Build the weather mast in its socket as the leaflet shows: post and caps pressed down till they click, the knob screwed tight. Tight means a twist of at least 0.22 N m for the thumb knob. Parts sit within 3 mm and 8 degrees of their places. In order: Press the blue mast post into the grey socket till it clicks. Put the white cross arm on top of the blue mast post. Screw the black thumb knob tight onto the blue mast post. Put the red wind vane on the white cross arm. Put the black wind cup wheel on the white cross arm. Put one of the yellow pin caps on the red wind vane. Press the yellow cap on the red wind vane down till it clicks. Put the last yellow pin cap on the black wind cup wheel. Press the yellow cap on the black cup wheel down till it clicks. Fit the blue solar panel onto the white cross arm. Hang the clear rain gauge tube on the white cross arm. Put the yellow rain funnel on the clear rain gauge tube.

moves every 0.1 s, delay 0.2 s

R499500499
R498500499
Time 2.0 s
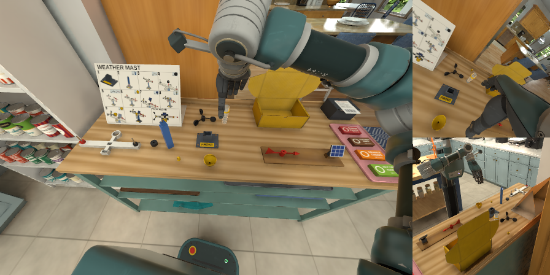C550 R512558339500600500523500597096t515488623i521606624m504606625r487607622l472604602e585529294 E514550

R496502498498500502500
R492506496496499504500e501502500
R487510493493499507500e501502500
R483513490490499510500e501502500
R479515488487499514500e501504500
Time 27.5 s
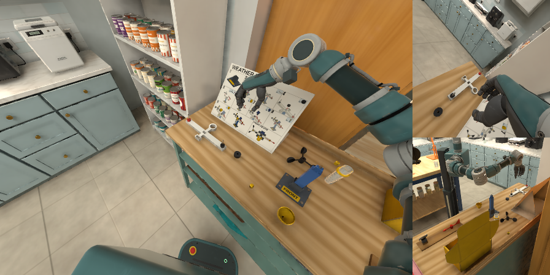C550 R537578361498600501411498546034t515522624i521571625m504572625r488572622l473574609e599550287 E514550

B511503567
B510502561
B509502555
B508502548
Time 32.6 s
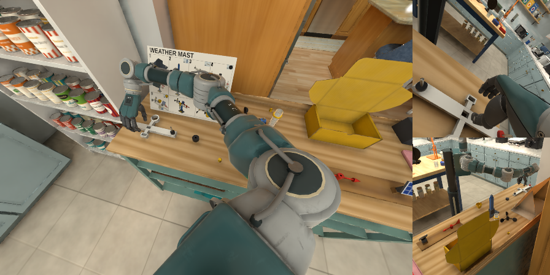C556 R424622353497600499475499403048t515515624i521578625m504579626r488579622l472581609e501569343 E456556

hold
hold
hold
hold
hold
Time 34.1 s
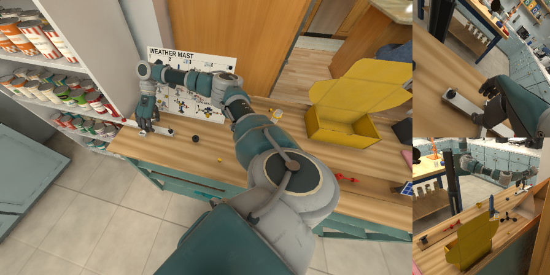C556 R439623355497600499474499403048t515515624i521578625m504579626r488579622l472581609e517569346 E456556

R501501499
hold
hold
hold
hold
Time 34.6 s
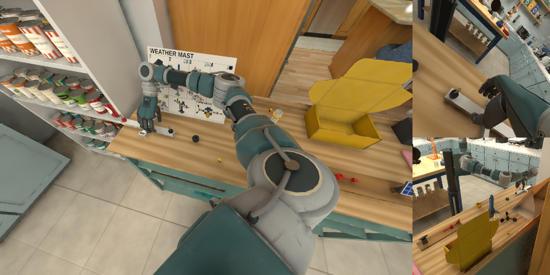C556 R440624355498600499474499403048t515515624i521578625m504579626r488579622l472581609e517570346 E456556

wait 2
R500507500501501499500
R499515502501502499500
R499519502500502499500
R499518501t500505500i500497500m500497500r500497500l500499500
R500516499t500507500i500495500m500495500r500495500l500496500
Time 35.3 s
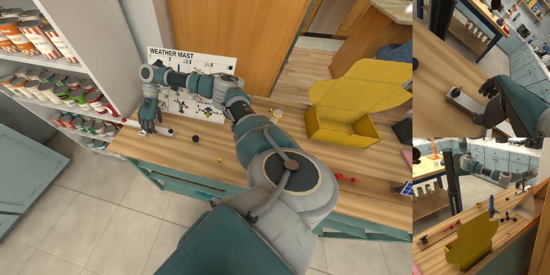C556 R440629356499600500473499404048t515515624i521578625m504579626r488579622l472581609e516572346 E456556

R500512499m500495500r500495500e498502498
R500506499t500505500i500495500m500495500r500495500l500496500
Rt500504500i500495500m500495500r500495500l500496500
Rt500504500i500495500m500495500r500494500l500496500
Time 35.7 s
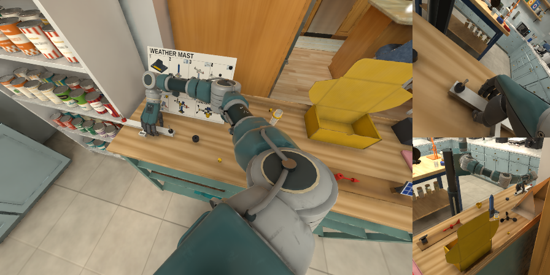C556 R440635356499600500472499404037t515521625i521573625m504574625r488574622l472577609e515573345 E456556

R500500498t500505500i500495500m500495500r500495500l500496500
Rt500505500i500495500m500495500r500494500l500496500
Rt500506500i500495500m500494500r500494500l500495500
Rt501506498i500498499m500499499r500499499l500493500
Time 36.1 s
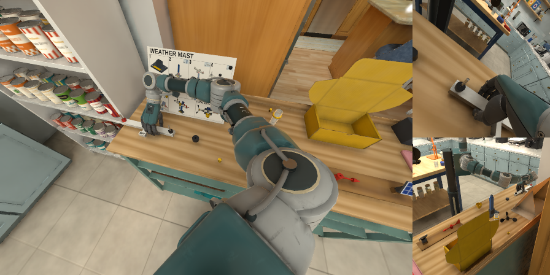C556 R440635356499600500472500404028t515524625i521567625m504568626r488568622l472572609e515573345 E456556

Rt501516495i500494498m500497498r500497499l500494500
Rt502526492i500490497m500495498r500496499
Rt502527491i500488496m501493497r500497499
Ri500487496r501496499
